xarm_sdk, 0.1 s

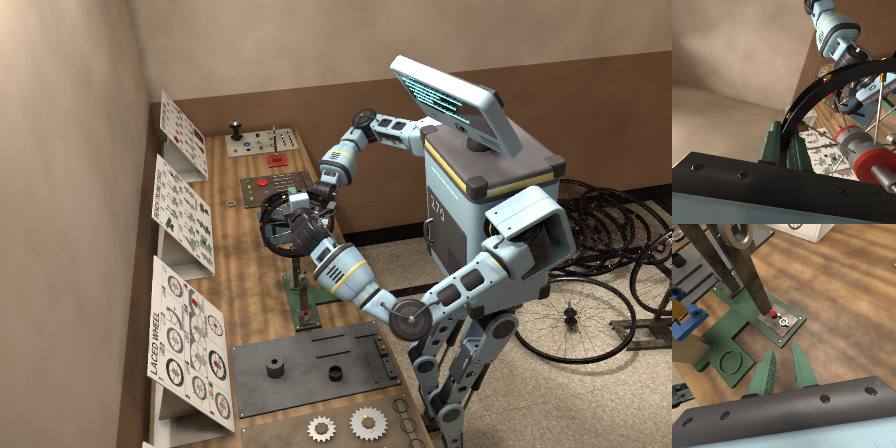R 443 -258 64, 43 52 -74, 77 -64 0, 24. L 498 -108 390, 2 -100 -1, -4 1 -100, 10. Base. Camera 679 1129 1166, -19 -79 -58, -97 25 -1
right.set_servo_cartesian([442.8, -258.5, 63.6, 179.7, -42.3, 50.6])
right.set_gripper_position(184)
left.set_servo_cartesian([497.8, -108.2, 389.6, -90.7, -2.5, -178.8])
left.set_gripper_position(80)
base.move(0.0, 0.0, 0.0)

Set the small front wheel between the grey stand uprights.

right.set_servo_cartesian([442.6, -258.2, 63.3, 179.7, -42.2, 50.8])
left.set_servo_cartesian([497.2, -110.0, 356.3, -89.7, -0.4, -179.1])
left.set_gripper_position(0)
